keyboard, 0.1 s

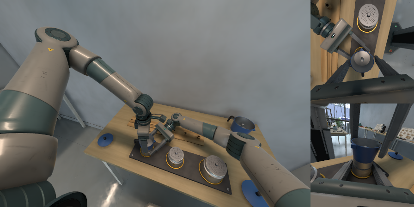R -47 601 314, -74 34 -57, -61 0 79, 74. L -49 522 313, 0 100 0, -2 0 -100, 96. Base. Camera 642, 0 63 77, 100 0 0

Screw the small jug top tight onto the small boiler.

R> x10 L> r12 q1
